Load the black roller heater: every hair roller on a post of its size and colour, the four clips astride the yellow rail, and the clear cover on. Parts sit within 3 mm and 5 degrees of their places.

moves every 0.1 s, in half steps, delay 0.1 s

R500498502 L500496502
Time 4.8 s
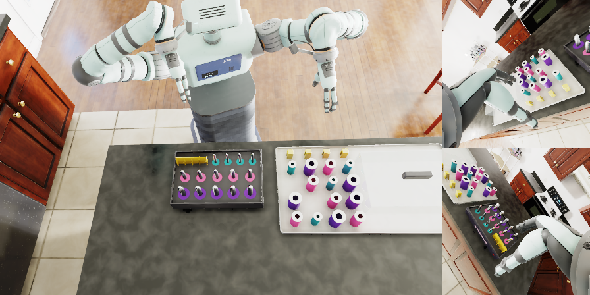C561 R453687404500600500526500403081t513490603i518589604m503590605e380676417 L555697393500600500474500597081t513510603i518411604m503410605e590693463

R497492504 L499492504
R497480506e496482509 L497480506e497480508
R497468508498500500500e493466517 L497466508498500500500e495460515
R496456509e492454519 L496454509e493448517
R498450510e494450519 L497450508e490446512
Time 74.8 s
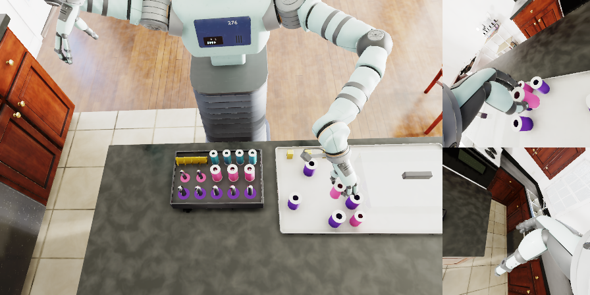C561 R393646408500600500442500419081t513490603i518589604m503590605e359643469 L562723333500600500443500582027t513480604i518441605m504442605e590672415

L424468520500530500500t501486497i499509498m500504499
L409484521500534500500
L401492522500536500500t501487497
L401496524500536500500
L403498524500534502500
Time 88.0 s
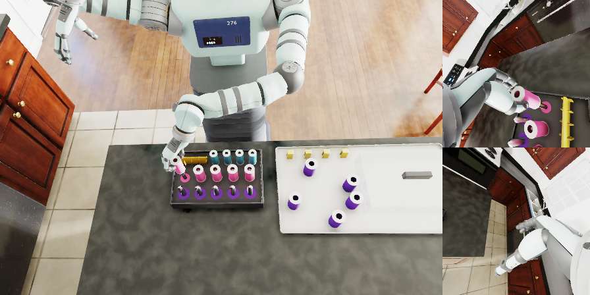C561 R392646407500600500442500419081t513490603i518589604m503590605e360642469 L443720357500600500569500572026t514479604i518440605m504441604e530679398

L502498502
hold
L502498502
L504506503
L506518503
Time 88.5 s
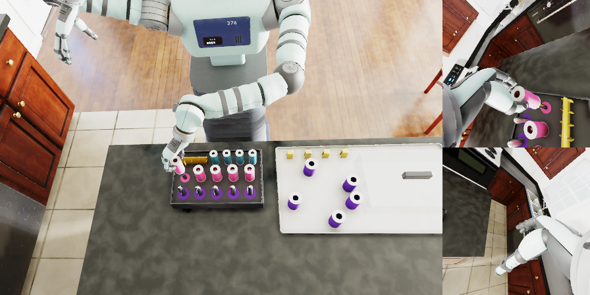C561 R392647408500600500442500419081t513490603i518589604m503590605e360643469 L443721357499600500569501572026t514479604i518440605m504441604e530679398

L506532503e502514500
L506544501
L504548501
L502546502
L504538503
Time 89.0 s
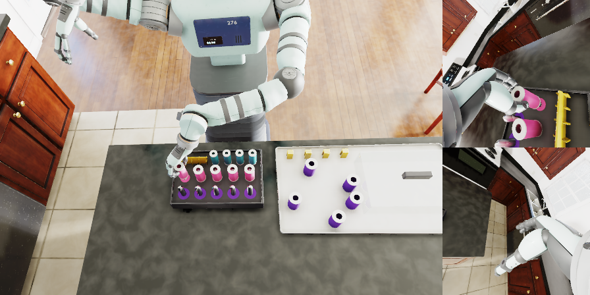C561 R392647407500600500442500419081t513490603i518589604m503590605e360642469 L444732357499600500569500572026t514479604i518440605m504441604e530684398

L504528503t500491498i500507499m500503499
L504514503t500497500i500502500m500501500
Lt500501500i500499500m500499500
Lt500501500i500499500m500499500
L502498502t500502500i500498500m500498500
Lt500502500i500498500m500497500
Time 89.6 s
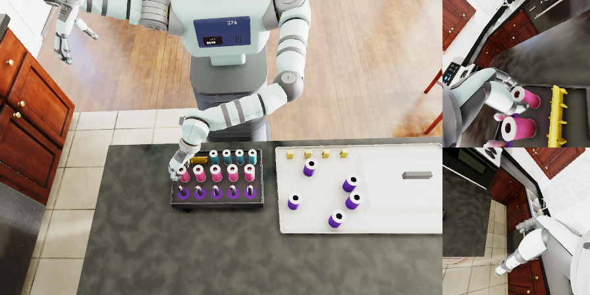C561 R392646408500600500442500419081t513490603i518589604m503590605e360642469 L444738357499600500569501572029t513481605i518439605m504440605e530688399

Lt500503500i500496500m500496500
Lt500504500i500498500m500498500
Lm500498500
hold
Li499500500
Lm500499501
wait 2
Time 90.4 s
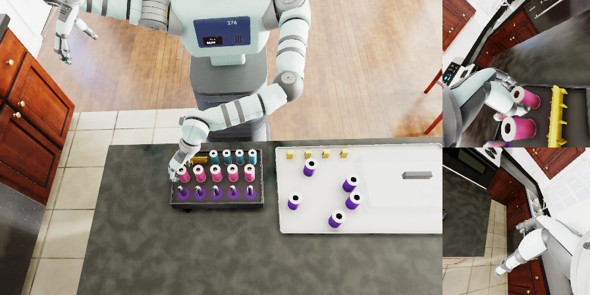C561 R392647407500600500442500419081t513490603i518589604m503590605e360642469 L444738357499600500569501572038t513486605i517435605m503434606e530689399

hold
hold
L504496503
Lt499501500
L504496503
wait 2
L504470503
L510446502t500502500i500497500m500498500
L534450493t500504500i500495500m500496500
L561464488
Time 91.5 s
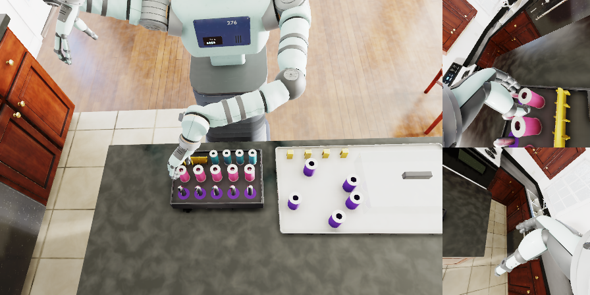C561 R392647407500600500442500419081t513490603i518589604m503590605e360642469 L445731357499600500569501572041t512488605i517434605m503434606e532685398

L586480480500498500500
L603492477
L607496475
L607498475500498498500
L606498475500498498500
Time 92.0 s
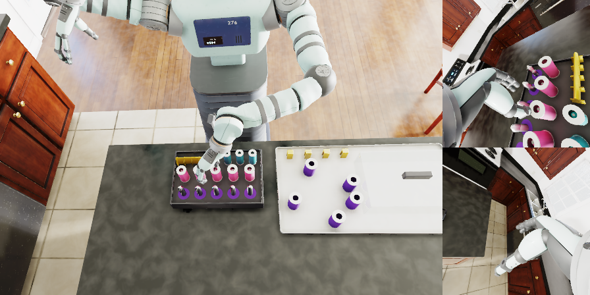C561 R393646407500600500442500419081t513490603i518589604m503590605e360642469 L471727350499600499568501573047t512490605i517430605m503431606e552684398

L606496475e574498520
L607496475502498500500
L608498473
L608498473500498498500
L607498475
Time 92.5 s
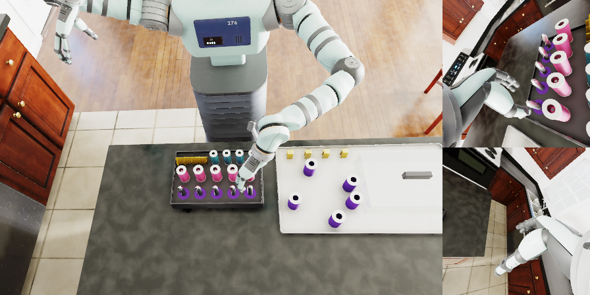C561 R392646407500600500442500419081t513490603i518589604m503590605e359643469 L501727342500600500567500574047t512490605i517430605m503431606e573684404

L606500475500498500500
L604506475
L595518477500498500500
L582528481
L555536487500498498500
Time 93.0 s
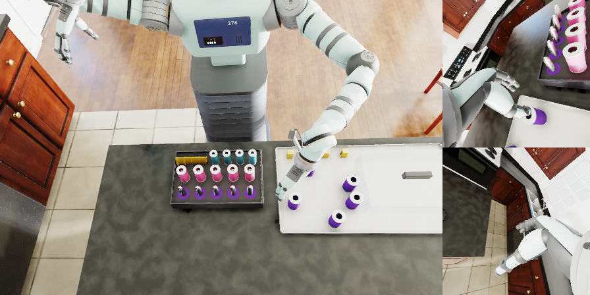C561 R393646408500600500442500419081t513490603i518589604m503590605e359643469 L528731334499600500566500575047t512490605i517430605m503431606e585687411

L529540495
L512524500
hold
L500498502
hold
L500500502
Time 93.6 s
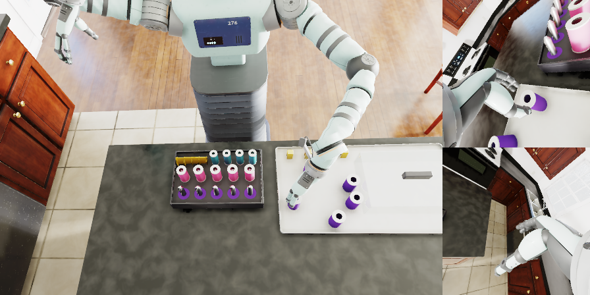C561 R392646408500600500442500419081t513490603i518589604m503590605e360643469 L535738332500600500565500576047t512490605i517430605m503431606e587691413

L500512502
L498524502498498502500
L498530502
L499532504500500500500t500496500i500503500m500503500
L501522504t500494500i500508500m500509500
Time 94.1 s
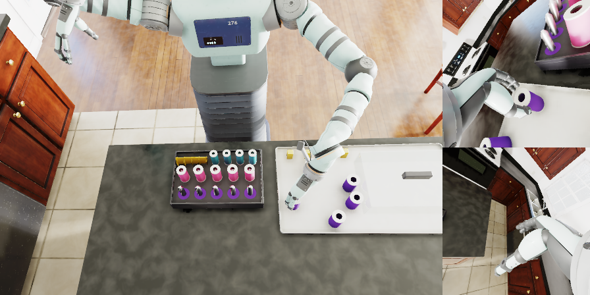C561 R393646407500600500442500419081t513490603i518589604m503590605e360643469 L534744332500600499565501576047t512490605i517430605m503431606e586694413

L502510502i500510500m500505500
L500502502t500495500i500505500m500506500
Lt501500500i500501500m500501500
Lt501494499i500503499m500502499
Lt501489498i500507499m500503499
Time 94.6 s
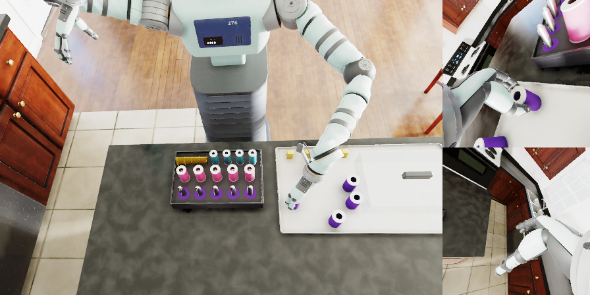C561 R392646408500600500442500419081t513490603i518589604m503590605e360643469 L534746332500600500565500576036t513486605i517437606m503438606e586696413

Lt501486497i500509498m500504498
Lm500504499
L500498502t501486498i500510498m500505499
hold
hold
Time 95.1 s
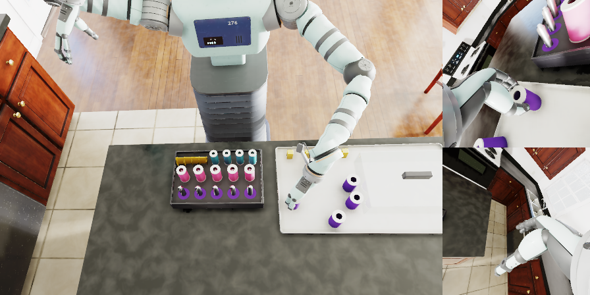C561 R392646408500600500442500419081t513490603i518589604m503590605e360643469 L534747332500600500565500576033t513484604i518438605m503439605e586696413

L500498502
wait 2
L502470502
L502438502e505464497
L499416504
L497408504
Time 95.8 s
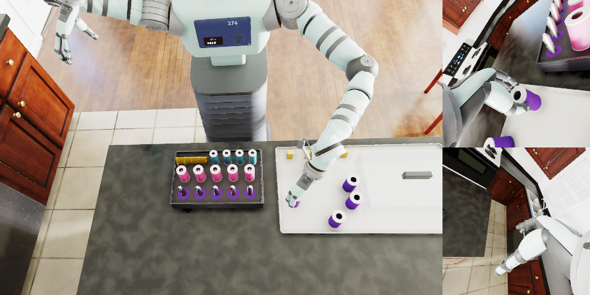C561 R393646407500600500442500419081t513490603i518589604m503590605e360643469 L534738332500600500565500576033t513484605i518438605m503439605e587692413

L489412504
L476426508
L457444513
L439460516
L422478519
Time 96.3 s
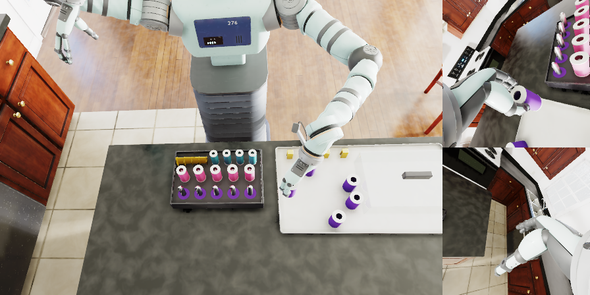C561 R393646408500600500442500419081t513490603i518589604m503590605e360643469 L527719334500600500565500576033t513484605i518438605m503439605e586682411

L411490522
L407496523
L413500522
L434510519
L457514513
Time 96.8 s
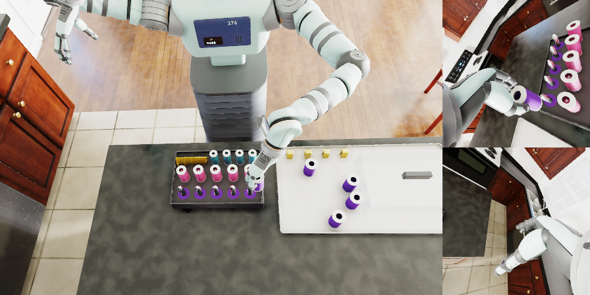C561 R392647407500600500442500419081t513490603i518589604m503590605e360643469 L503718340500600500565500576033t513484605i518438605m503439605e575679405

L481508507
L497502504
hold
hold
hold
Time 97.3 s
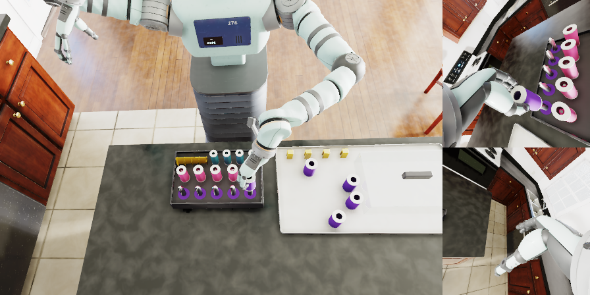C561 R392646407500600500442500419081t513490603i518589604m503590605e359643469 L498720341500600500565500576033t513484605i518438605m503439605e572681404

hold
L504506503
L504518503
L504532503e500514500
L504544501e500520500
L502546500
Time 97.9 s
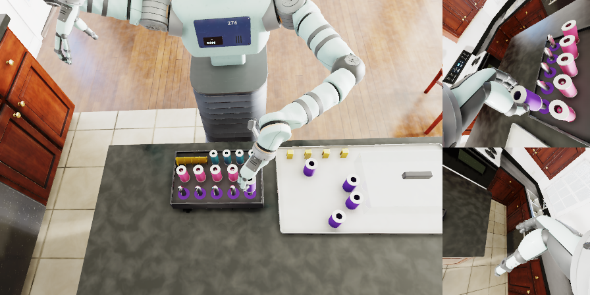C561 R392646407500600500442500419081t513490603i518589604m503590605e359643469 L499725341500600500565500576033t513484605i518438605m503439605e572683404

L502546502
L502538502
L502526502t500490498i499507499m501503499
L502512502t500496500i500502500m500501500
L502502502t500501500i500499500m500499500
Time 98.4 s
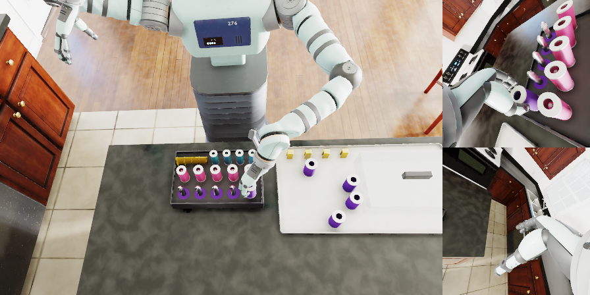C561 R392647407500600500442500419081t513490603i518589604m503590605e360643469 L499737341500600500565500576033t513484605i518438605m503439605e572689404

Lt500501500i500499500m500499500
Lt500502500i500498500m500498500
Lt500502500i500498500m500498500
Lt500505500i500495500m500494500
Lt500504500
Lt500502500
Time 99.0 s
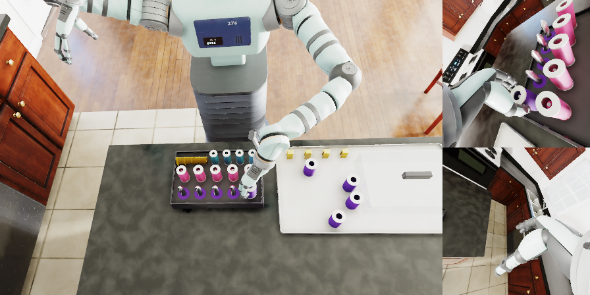C561 R392647407500600500442500419081t513490603i518589604m503590605e360643469 L499737341500600500565500576041t512488605i518434605m503435606e572689404

hold
hold
hold
L501470504
L507448505t501501500i500499500m500499500
L532452515
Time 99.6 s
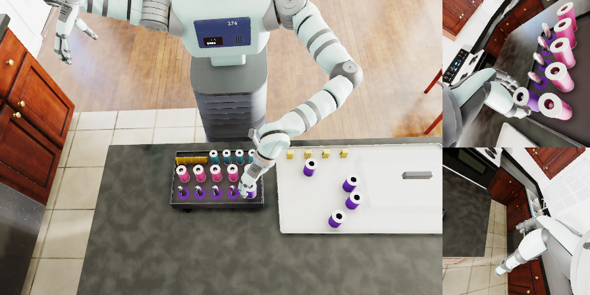C561 R392647407500600500442500419081t513490603i518589604m503590605e360643469 L499733341500600500565500576046t512490605i518431605m503431605e572688404

L559464526t500501500
L581480536
L597494540
L602498543
L602500543
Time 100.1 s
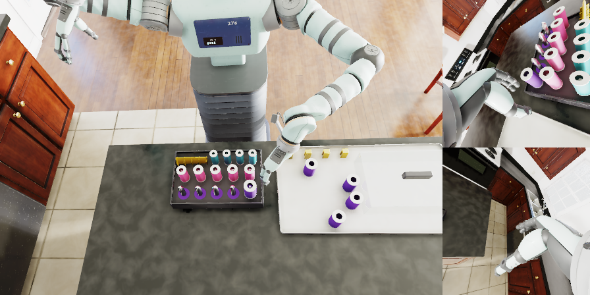C561 R392646408500600500442500419081t513490603i518589604m503590605e360643469 L519728349500600499565501576048t513491605i518431605m503430605e588683413

L600504543
L596508542
L589518539
L577530535
L553538523
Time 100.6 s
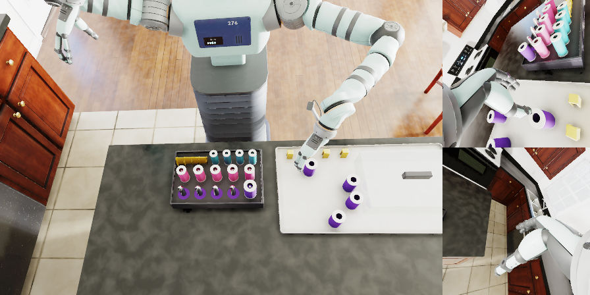C561 R393646408500600500442500419081t513490603i518589604m503590605e360643469 L545731359500600499565501576048t513491605i518431605m503430605e606681432

L528540513
L511524506
hold
hold
hold
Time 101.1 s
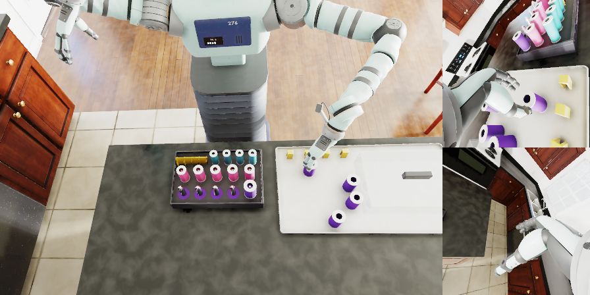C561 R393646407500600500442500419081t513490603i518589604m503590605e360643469 L551738361500600500565500576048t513491605i518431605m503430605e609683437

L499512504500502498500
L500528502
L500532502e497510493
L500530500t500498500i500503500m500503500
L500520500t500492500i500508500m500509500
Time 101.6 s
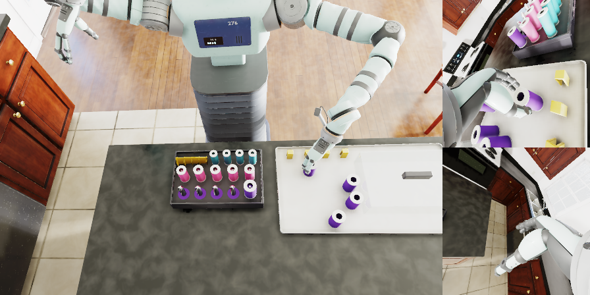C561 R393646407500600500442500419081t513490603i518589604m503590605e360643469 L551744362501600500566500575048t513491605i518431605m503430605e609684436

L500510502500500500500t500499500i500502500m500503500
Lt500494499i500503499m500502499
Lt500499500i500503500m500503500
Lt500496500i500505500m500505500
Lt500501500i500499500m500505500
